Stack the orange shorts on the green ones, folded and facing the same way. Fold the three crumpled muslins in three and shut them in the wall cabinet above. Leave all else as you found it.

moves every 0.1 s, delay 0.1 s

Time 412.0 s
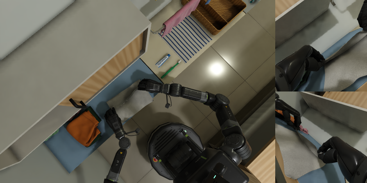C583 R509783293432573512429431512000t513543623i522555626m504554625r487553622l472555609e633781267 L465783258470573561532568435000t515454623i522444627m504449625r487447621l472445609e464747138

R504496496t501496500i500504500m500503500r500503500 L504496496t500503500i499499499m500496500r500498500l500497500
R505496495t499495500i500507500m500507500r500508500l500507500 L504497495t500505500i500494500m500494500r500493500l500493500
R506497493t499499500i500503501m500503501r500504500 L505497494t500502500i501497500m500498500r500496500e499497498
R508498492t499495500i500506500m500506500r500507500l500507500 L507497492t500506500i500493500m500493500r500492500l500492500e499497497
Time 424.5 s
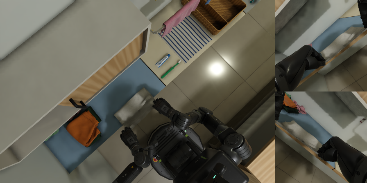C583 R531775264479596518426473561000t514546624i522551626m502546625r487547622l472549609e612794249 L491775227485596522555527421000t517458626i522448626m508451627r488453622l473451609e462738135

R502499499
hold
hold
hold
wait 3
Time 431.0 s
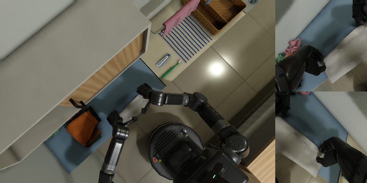C583 R513784282510599492424513563022t515528625i521566626m504565626r487566622l472568609e595771270 L474784247508599489556486418022t515472624i521435625m504435625r488434622l473432609e463734155

R500495501504500506500t500498500i500501500m500501500r500501500l500501500 L499495501506500504500r500499500
R501493499505500506500t500498500i500502500m500502500r500502500l500502500 L501494500507500505500t500502500m500498500r500498500l500498500
R501492499505500506500t500498500m500502500 L502492500507500505500t500502500i500499500r500498500
R501492499505500506500r500502500 L501491499506500505500m500499500
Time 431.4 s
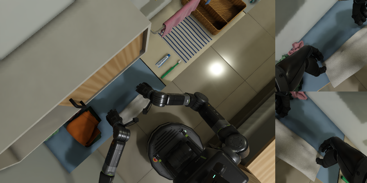C583 R512782284503600497423504564029t515525624i521569626m504569626r487569622l472571609e598773270 L473782248502600497556496417030t515475624i521431625m504431626r488430622l473428609e462735153

R502490500505500507500t500498500i500501500l500502500 L501489499507500505500i500498500m500499500l500499500
R502488499506500507500i500501500 L501488499507500504500
R502488499505500506500 L502488499506500504500e498496494
R501493499503500503500 L502492499504500503500
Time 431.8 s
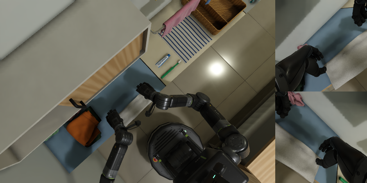C583 R512778284492599506423490564033t515523624i521571626m504571626r487572622l472574609e601774270 L473778249495600508556509418033t515477624i521429625m504429626r488429622l473427609e462735149

R501497500501500501500
hold
hold
R500497490503498504500i500501500m500501500r500501500 L507497497504501503500t500501500m500499500r500499500l500499500
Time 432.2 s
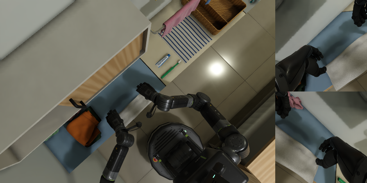C583 R512776284490599509424486563034t515522624i521571626m504571626r487572622l472574609e601775270 L473776249492599511556514418033t515477624i521428625m504429626r488428622l473427609e462734148

R500495479506497509500t500499500m500502500r500502500l500501500 L513495493509503506500t500502500i500499500m500498500r500498500l500498500
R501495475508496511500i500501500 L516495490511504507500
R503497477508496510500t501498500i500501500m500502500l500502500 L516496489511504507500t501502500i500499500
R506499479508496510500i500501500 L516499488511504507500m500499500
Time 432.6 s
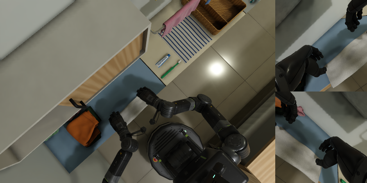C583 R511775278479596516423474559036t514522624i521572626m504572626r487573622l472575609e605778268 L476775247486597522552526418036t514478624i521428625m504427626r487427622l473425609e461736144

R510500481507496510500t500498500i500502500r500501500 L516501487511504506500t500502500i500498500m500498500r500499500l500498500
R515502481507498510500m500501500 L517502484511503506500
R519505480507499511500t500498500i500502500m500502500r500502500l500502500 L518504481511501507500t500502500r500498500
R519508481507500511500e534514485 L518507480511500507500e506516483
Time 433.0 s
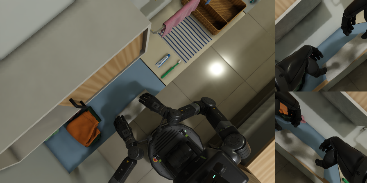C583 R514775270465590525426457551039t515520624i521574626m504574626r487574622l472576609e614784263 L483775241479590538544544422040t515480624i521426625m504426626r487426622l473423609e462742135

R516509484507500510500 L516510484510500506500i500499500m500499500r500498500l500499500e506515485
R509511491506500508500t500499500r500501500 L509512491508500504500t500501500
R503514497504500506500t500499500i500501500 L503514497506500503500t500501500l500499500
R500516500503500504500 L500515500504500503500
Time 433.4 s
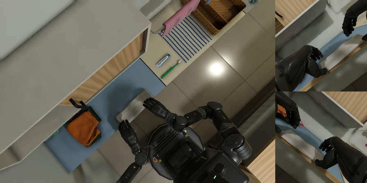C583 R520779263451580534434440546042t515518624i521575626m504576626r487576622l472578609e627790257 L488779235471581552540559430042t515482624i522425625m504425626r487424622l473422609e465748129

R500517501502499503500 L500516501504500502500
R500515502501500503500 L500514501503500502500
R500512502501500502500 L499512501
R499509501 L499510502501500501500
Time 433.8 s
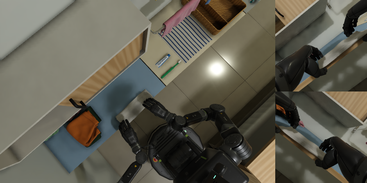C583 R519786264447577536437436544043t515518624i521576626m504576626r487576622l472578609e633792253 L488786236469577555538564433043t515482624i522425625m504424626r487424622l473422609e467753127

R499508501i500499500 L499508502r500501500
R499507501 L500507502
R500506502 L499505501
R500502501 L500502501
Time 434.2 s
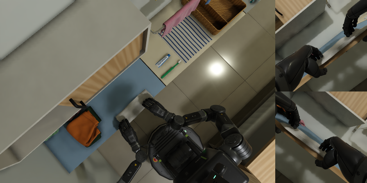C583 R519790264447577536437436543043t515518624i521575626m504576626r487576622l472578609e634793252 L487790237468577556537564433043t515482624i522425625m504424626r487424622l473422609e468756128

L501500500
L501499500
hold
Rt500503500i500498500m500497500r500497500l501498500 Lt500497500i499502500m500503500r500502500l499503500
R500501501t500504499i500497499m500498499 L500500500t500496500m500502500
R499502501t500502500i500497500m500497500l500498500 L500501501t500498500i500502500m500503500r500503500l500502500
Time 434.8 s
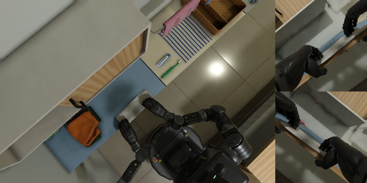C583 R518790265447577536437436543041t515518624i521575626m504575626r487576622l472578609e634793251 L487790237468577556537564433042t515482624i521425625m504425626r487425622l473423609e468756128

R499500501499500499500t500502500m500499500r500497500l500497500 L500500502499500499500t500498500i500502500r500503500l500503500e498497504
R499498501t501509499i500496500m500497500r500494500l500494500 L500498502498500499500t501490498i500505499m500504499r500506500l500506500
R499496501499500499500t500503500m500496500r500496500l500496500 L499496502498500499500t500496500i500504500m500504500r500503500l500504500
R499497501499500498500t500502500m500498500r500495500l500494500 L500496502498500499500t500497500i500502500m500502500r500505500l500505500
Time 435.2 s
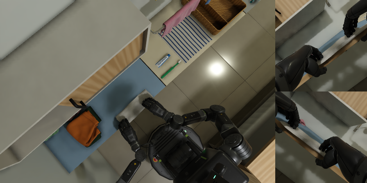C583 R518791265448578536436437544033t515523624i521571625m504572625r487571622l472573609e633793252 L487791237469578555538563432033t515476624i521429625m504429625r487429622l472427609e468755129

R499496501498500497500t500510498i500493499m500496499r500495500l500495500 L500496502497500498500t501490498i500506499m500504499r500504500l500504500
R499496501497500496500t500503500i500496500m500495500 L500496502496500497500t500498500i500503500m500505500r500504500l500504500
R499496501497500496500t500501501i500497500 L499496502495500497500t499499501i500503500
R499496501497500495500t499499501i500497500m500496500r500498500l500497500 L499496502495500498500t499501502i500502501m500504501r500503500l500503500
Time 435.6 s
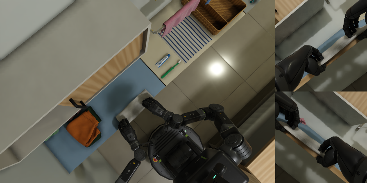C583 R517790266451580534434440545021t516530623i521565625m504568625r487565622l472567609e630792254 L486790238471580552540560430021t516469623i521434625m504433625r487434622l472432609e467753130

R498495501496500495500t500502501m500496500e488494510 L500496502494500497500t499498501i500503501m500503500
R498495501496500494500t500508498i500497499m500498499r500496500l500495500 L500495502494500497500t500496500i500504500m500504500r500504500l500504500
R499496501496500494500t502520493i499491497m500495498r500495500l500496500 L499495502494500497500t500494498m500503499r500505500l500505500
R500495501496500494500t503528488i499486495m500492497r500495500l500496500 L500494501494500496500t502483495i500508497m500505498r500506500l500506500
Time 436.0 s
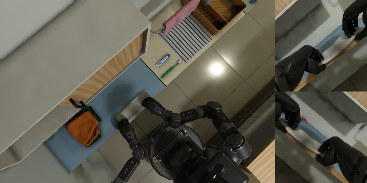C583 R516788266458586529429449549015t515532624i521561625m504562625r487562622l472563609e626790258 L486789239475586544542551425016t515468625i521437626m504438626r487438622l472436609e466750133

R500493501496500494500t502521491 L500493501494500496500t503476490i500512495m501507497
R499491502496500494500t501512495i500494498m500497499 L500492501494500497500t502483493i500508497m501505498
R499494501t501510496i500493498r500499500l500498500 L499493502t500492497i500503499m500502500
R499496500t500507498i500494499m500498500r500498500 L501496501t500496499i499503500m500501500
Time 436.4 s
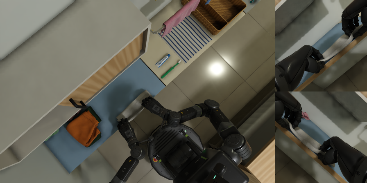C583 R516786266466591524425458551000t516543621i520557623m504558623r487557622l472559609e620787260 L486786239480591537545542421000t517457621i521442624m504443624r487444622l472442609e464747135

Rt500503499i500496499m500499500 Lr500501500l500501500
R501498500t500504499m500498500r500498500l500498500 L501497500500500500500t500495498i500504499m500502499
Ri500495499 L501498500t500494498i500505499r500502500l500502500
hold
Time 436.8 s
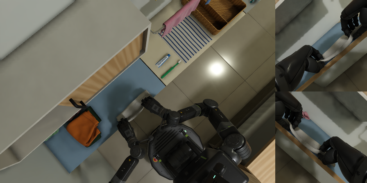C583 R516786266467591523425459552000t516543621i521557624m504558624r487555622l472557609e619787261 L486786240480591536545541420000t516458622i521443624m504443624r488445622l473443609e464746135

Lm500502500
Rt500506498m500498499r500499500l501499500 Lt500493498
Ri500495498 Lm500503499
Rl500499500 Li500505498m500503499r500501500l500501500
Rm500498500 Lt500492497
R499495502502500502500 L499495502502500501500
R497490504503500505500 L497491504504500503500
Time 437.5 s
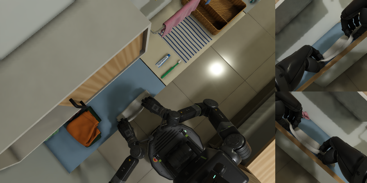C583 R515785267466591523425459551000t517542622i521557624m504557624r487554622l472555609e619787261 L486785240480591536545541421000t516458622i521443625m504444625r488447622l473445609e464746136

R496487505504500506500m500497499 L496487505506500504500
R497485505504500506500r500499500 L496485504506500504500e499496498
R497483504504500506500 L496483503507500504500e499495498
R497481504504500507500 L497481503507500504500
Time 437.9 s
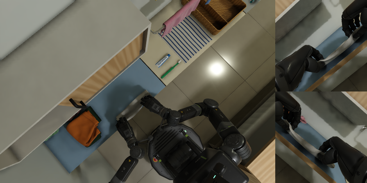C583 R514781269460587528428451549000t517542622i521557624m504556625r487553622l472555609e619787261 L484781242476587542543548424000t516458622i521443625m504444625r488447622l473445609e464746135

R498479503505500507500t500507498 L498479503507500504500
R498476503505500508500 L497476502508500504500
R498474502505500508500i500494498e497497504 L497474501508500504500
R498472501506500508500l500499500e495496505 L498472501508500505500
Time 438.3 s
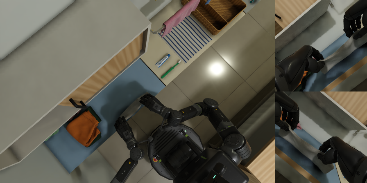C583 R512771271450580534434440545000t517542622i521557625m504556625r487553622l472555609e619786262 L482771243471580552539560430000t516458622i521443625m504444625r488447622l473445609e464745134

R499471500505500507500e494496504 L499470501508500505500
R500470499504500507500e492496503 L500470499507500504500
R501467499504500506500e490494505 L501468498506500503500
R502467498503500504500e487492507 L502467498505500503500
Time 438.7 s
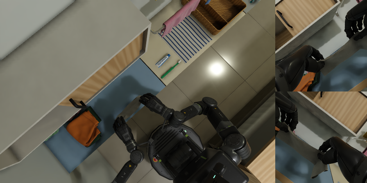C583 R511758271442572539441430540000t517542622i521557625m504556625r487553622l472554609e616785264 L481758244466572561535570437000t516458622i521443625m504444625r488447622l473445609e463742132

R503465497503500504500e485490507 L502465497504500503500
R503464496502500504500e483489507 L503464496503500502500
R504462495502500504500e481487508 L503462495504500502500
R504463495503500503500 L504462495504500502500
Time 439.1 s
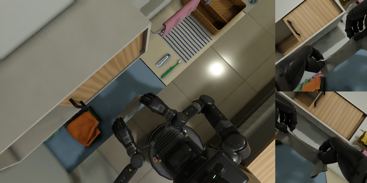C583 R511743270438567542445425538000t517542622i521557625m504556625r487553622l472554609e610781267 L481743243464567565533574442000t516458622i521443625m504444625r488447622l473445609e462737132

R503476496502500502500 L503476496
R502490498 L502490498
hold
hold
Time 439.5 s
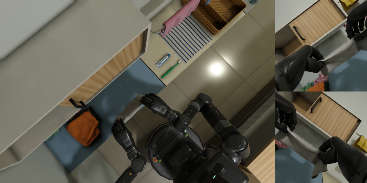C583 R512735269437564543447424536000t517542622i521557625m504556625r487553622l472554609e605777269 L482735241463565566532576444000t516457622i521443625m504444625r488447622l473445609e461734132

hold
hold
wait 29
Le501508501
Le504521503
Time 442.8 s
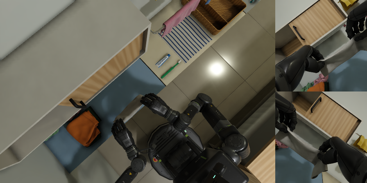C583 R512735269437564543447423536000t517542622i521557625m504556625r487553622l472554609e605777269 L482735242463565566532576444000t516457622i521443625m504444625r488447622l473445609e461734132

Le507531504
L502499500e509534505
Le511535506
Le513537508
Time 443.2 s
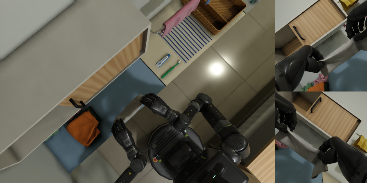C583 R512735269437564543447423536000t517542622i521557625m504556625r487553622l472554609e605777269 L482735242463565566532576443000t516457622i521443625m504444625r488447622l473445609e463745133

Le515537509
Le518538511
Le521539513
L501499500e524538515
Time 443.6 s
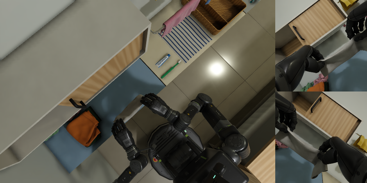C583 R512735269437564543447423536000t517542622i522557625m504556625r487553622l472554609e605777269 L482735242463565566532576443000t516457622i521443625m504444625r488447622l473445609e470760137

Le528537517
Le531536519
Le534535522
Le537532524
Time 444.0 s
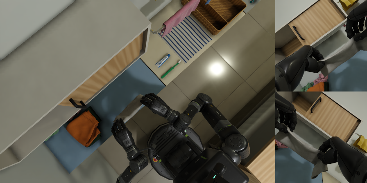C583 R512735269437564543447423536000t517542622i521557625m504556625r487553622l472554609e605777269 L482735242463565567532576444000t516457622i521443625m504444625r488447622l473445609e481776144

Le538528524
Le527517517
R501499500
hold
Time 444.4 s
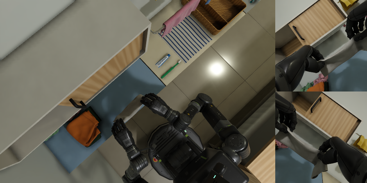C583 R512735269437564543447423536000t517542622i521557625m504556625r487553622l472554609e605777269 L482735242463565567532576444000t516457622i521443625m504444625r488447622l473445609e495787153

hold
hold
hold
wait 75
R501483498502502501500 L500483499498500499500
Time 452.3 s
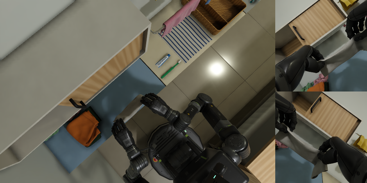C583 R512735269437564543447423536000t517542622i522557625m504556625r487553622l472554609e605777269 L482735242463565567532576444000t516457622i521443625m504444625r488447622l473445609e496787153

R501466497504503503500 L500466498497500498500
R500458497505503504500t500509497i499493498m500497499 L499457497496500498500t500491497i499507498m500503499
R500460497505503503500t500507497i499494498e475477508 L499458497496500498500t500492497i499506498
R500460496505503503500i499493498r500499500e475474508 L499457497496500498500
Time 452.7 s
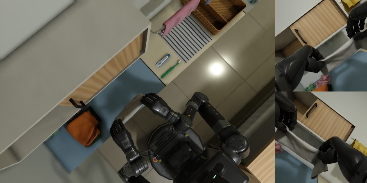C583 R512722268436559549451420534000t517543622i521557625m504556625r487553622l472554609e597772270 L481722241464568563534573440000t516457622i521443625m504444625r488447622l473445609e489778163

R499460496505503503500e478468512 L499458497496500498500r500501500l500501500
R499460497505504502500e482457518 L499459497498499499500
R499459496504505500500t500508497e483448519 L499458497
R498460496503506499500e481452510 L499459497500498500500
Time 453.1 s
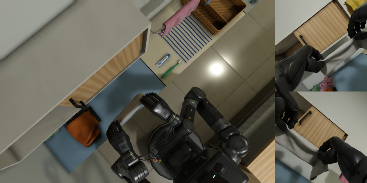C583 R511705267438554557455416531000t516542622i521556625m504555625r487552622l472554609e588758276 L480705240465572560536570438000t516457622i520443625m504444625r488448622l473446609e481760177

R497459496503506499500e478459501 L498459497
R497459496504505500500e478463497 L497459497500498500500
R497459496504505500500e479464495 L497460497
R496459496503505499500e481463493 L498459497500498501500e489458501
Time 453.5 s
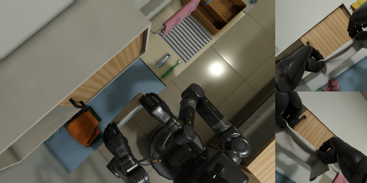C583 R509688266443551564457415530000t516542622i521556625m504555625r487552622l472554609e579739278 L479688239464572559538569438000t516457622i520443625m504444625r488448622l473446609e478744184

R497462495503505499500e485465492 L498461496e489460495
R499475496 L499475496501499500500t501490497i500507498m501503499e494476496
L501491498t500492497
L501499501m500503499
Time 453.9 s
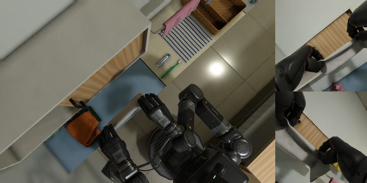C583 R508675265448550569457415530000t516542622i521556625m504555625r487552622l472554609e572725275 L478675238463572559539570439000t516457623i521442625m504444625r488448622l473446609e475728184

Lt500492497m500504499
hold
Lt500491497
Lr500501500l500501500
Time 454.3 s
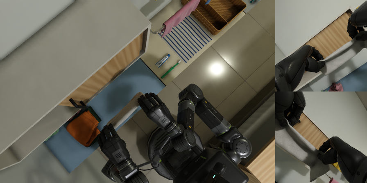C583 R508676265447550569458414530000t516542622i521556625m504555625r487552622l472554609e573725275 L478675238463572559539570439000t516458623i521443625m504445625r488448622l473446609e475728184

R502499499500501500500 L502499499
Li500508497m500504498
hold
hold
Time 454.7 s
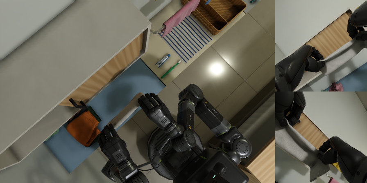C583 R508676265448550569458414530000t516542622i521556625m504555625r487552622l472554609e572725275 L478675238463572559539570440000t516457623i521443625m504445625r488449622l473447609e475728184

B503503503
B510511513
B520522526
L494501498 B530532537
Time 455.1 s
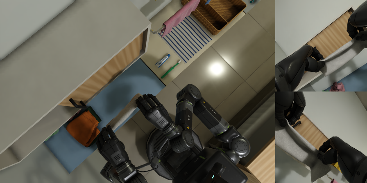C583 R506675264447550568458414529000t516542622i521556625m504555625r487552622l472554609e568725274 L476675237462571558539570440000t516458623i521443625m504445625r488449622l473447609e472728182

B536540544
B538542547
B536540546
B531534540
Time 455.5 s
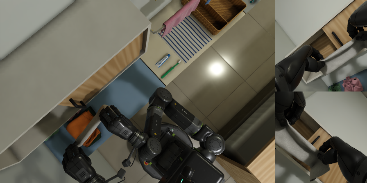C583 R466676250438550560453415523000t516542622i521556625m504555625r487552622l472554609e534725270 L440676218454572552548569446000t516458623i521443625m504445625r488449622l473447609e449728167

B522525529
B512513515
hold
hold
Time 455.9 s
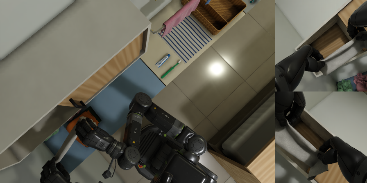C583 R448676240434550556452415519000t516542622i521556625m504555625r487552622l472554609e510725265 L425676206451572549551570450000t516458623i521443625m504445625r488449622l473447609e435728154

R503499502
hold
hold
hold
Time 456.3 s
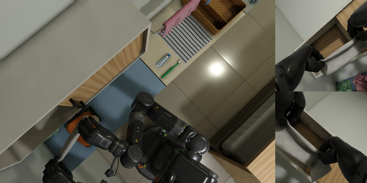C583 R450676241434550556452414520000t516542622i521556625m504555625r487552622l472554609e510725265 L426675208451572549551570450000t516458623i521443625m504445625r488449622l473447609e435728154

hold
hold
R502499500
L501499500
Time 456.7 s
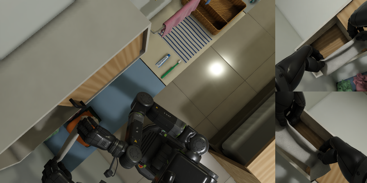C583 R450676241434550556452414520000t516542622i521556625m504555625r487552622l472554609e510725265 L426675207451572549551570450000t516458623i521443625m504445625r488449622l473447609e435728154

hold
hold
hold
hold
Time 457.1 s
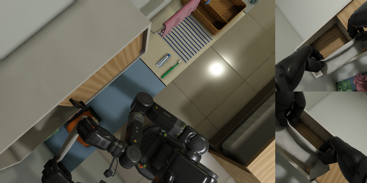C583 R449676241434550556452414520000t516542622i521556625m504555625r487552622l472554609e510725265 L426675207451572549551570450000t516458623i521443625m504445625r488449622l473447609e435728154

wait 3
R490498498500502500500 L488498500500502500500
R479497496500504500500 L474497500499504499500
R474497496500505501500 L468498501499505499500
R476497499500505501500 L470497504499505500500t501487495i499509497m500505498
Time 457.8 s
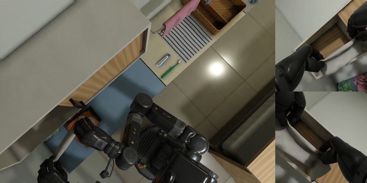C583 R445675240436550558453415521000t516542622i521556625m504555625r487552622l472554609e508724262 L421675208452572550550569448000t516458623i521443625m504445625r488449622l473447609e434729153

R479498504500504501500t500510497i500493498m500497499 L473497509499504500500t501484493i499511496
R480497507500504501500t500508497i500494498 L475497512499504500500t501482492i499513495m500506497
R479498510500504500500i500493498l500499500e500490500 L475497515499504500500t502479490i499515495m501507497
R478498512500503500500t500509497r500499500e502485503 L474497516500504499500t502476488i499516493m501508496
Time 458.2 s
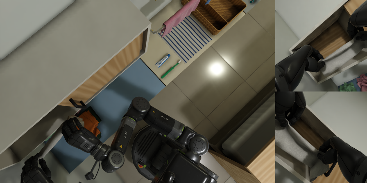C583 R434675241439550562455414525000t516542623i521556625m504555625r487552622l472554609e505722258 L408675211457574551547567443000t516457623i521442625m504445625r488449622l473447609e434729151

R479498515500503500500t500512496i499491497m501496499e501489501 L475498517500503499500t502475487i499517493
R480498516500504500500t501515494i499490496m501495498e499494498 L476499519499503500500i499518493r500501500l500501500
R481498517500504501500t501518492i499488495m500494497l500499500e498496497 L478498521499503500500
R482499518t502521490i499486494m500493496r500499500e499497499 L479498522500503500500
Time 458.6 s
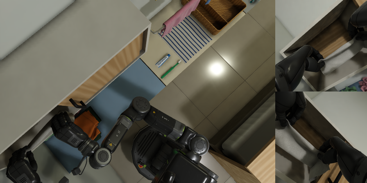C583 R425674247443550565456415527000t516542623i521556625m504555625r487551622l472553609e505717258 L396674218461575553545566439000t517456622i520442626m504447624r488449622l473447609e434726153

R483499520501502501500t502524488i499484493m500492496e502493502 L480498523m501507497
R484499521t502525487e504489505 L482499523501502501500t503475487
R484499521500501500500i499483493e502491502 L482500523
R483500521500501500500e499496498 L481501523500502501500e501485502
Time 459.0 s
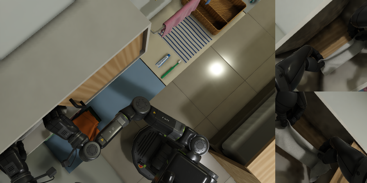C583 R417674255445549567457414528000t516543623i521556625m504554625r487550622l472552609e506714259 L388674227463576554543565438000t516456623i519442626m505447625r488450622l473448609e436721157

R481500520500501500500e497497495 L481500523e502481502
R481501521500502500500e499492496 L480500521501501500500
R481501522e501485498 L481500523
R484501521500501501500l501499500e501481498 L482500522500501501500
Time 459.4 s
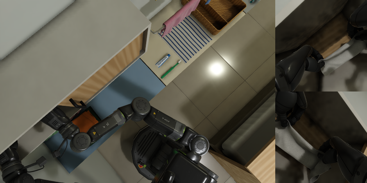C583 R408675265447550569457415530000t516543622i521556625m503554625r487550622l472552609e505711257 L378675238465576555541565436000t516456623i519442626m505447625r488450622l473448609e437714159

R491500514 L490499514500501501500
R499498505
Rt502522490i499484494m501493497 L502498499t502478489i501517493
Rt501514495i499489496m501495498 Lt501485494i501512495m499504498
